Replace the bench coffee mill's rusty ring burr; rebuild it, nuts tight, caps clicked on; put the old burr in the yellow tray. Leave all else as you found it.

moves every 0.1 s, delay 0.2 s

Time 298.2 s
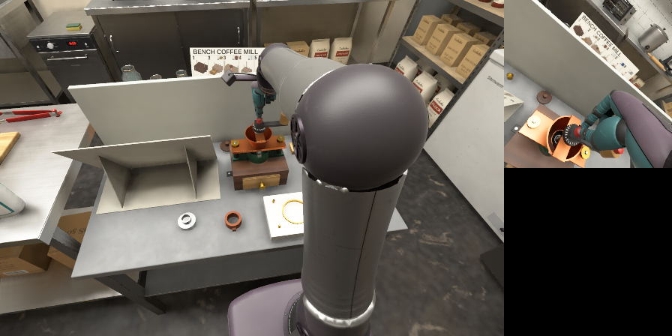C550 R504614398500600500485500599000t515542624i517553626m506543568r490541560l479540555e521534288 E491550

R502505499
R502506499
R501506499t501507497i502493498m500500501l500500501
R501508499r500500501
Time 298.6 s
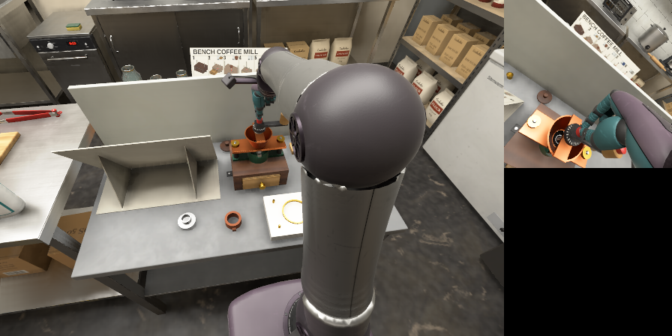C550 R504616398500600500485500599000t515542624i516553625m506543568r490541560l479540555e521534288 E491550

R501509499t501508498i501493498m500500502
R502509499r500500501
Ri500493498l501500501
R502509498499500500500
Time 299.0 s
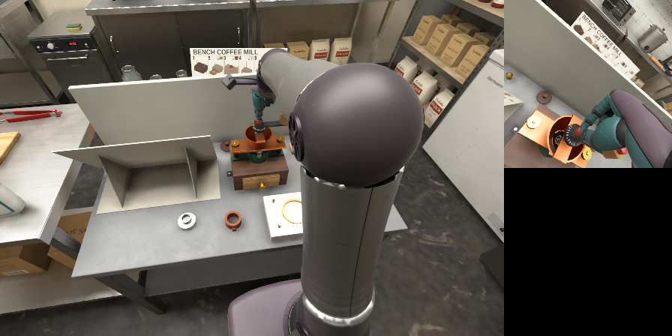C550 R504616399500600501485499599000t515542624i517552625m506543569r490541561l478540555e520535289 E491550

R501500500500500500500r500500501
Rt501509497
R501500500
Ri501492497
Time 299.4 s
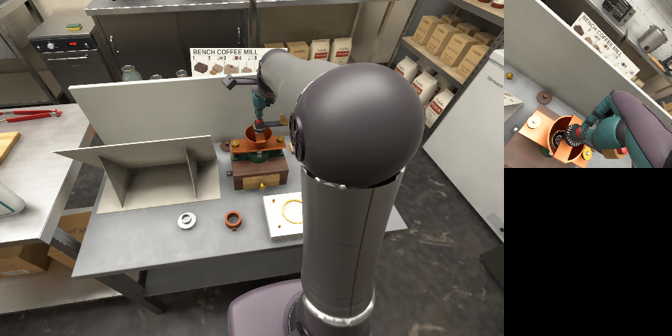C550 R504616399500600501485499599000t514542624i516552626m506543570r491541562l479540556e521535288 E491550

Rt502511497i502491497
Rt502512496i502490496m500500499r499500499l500500499
R502498498499500500500t502510496i502491496
R502492498t501501498i500499498m500500501r500500501l500500501
R502486498t500488500i498511500m500500504r500500502
R501482499t500482500i498516500m500500505
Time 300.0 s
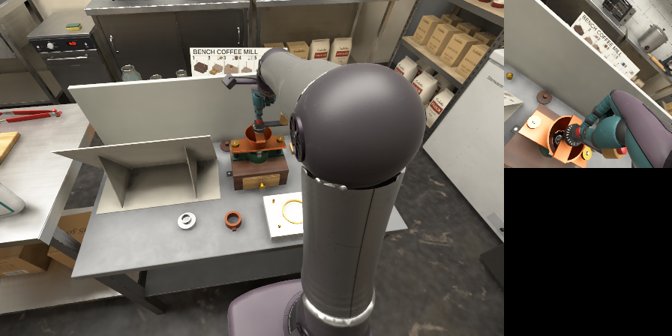C550 R504615398500600500485500599000t515542624i517553625m506543569r490541562l479540556e521534288 E491550

R501483499m500500502r500500502l500500502
Rm500500502r500500502
R501495499m500500501
Rl500499501
